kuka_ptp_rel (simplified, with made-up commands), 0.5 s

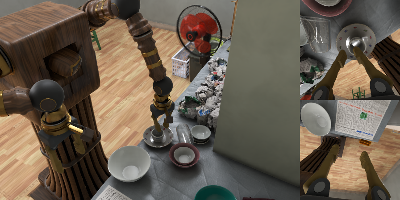R joints 117 53 70 112 104 85 -124, 428 -249 275, 0 0 -100, 0 -100 0, 60. L joints 121 -15 0 97 16 -25 -25, 456 160 72, -4 2 -100, -41 -91 0, 20. Torso joints 329. Camera 886 -481 829, -47 62 -63, 81 58 -4

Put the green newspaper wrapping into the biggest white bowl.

L: PTP_REL {A1 5.43, A2 9.95, A3 -1.27, A4 5.76, A5 -9.53, A6 1.14, A7 -14.53}
L: GRIP(59.6)
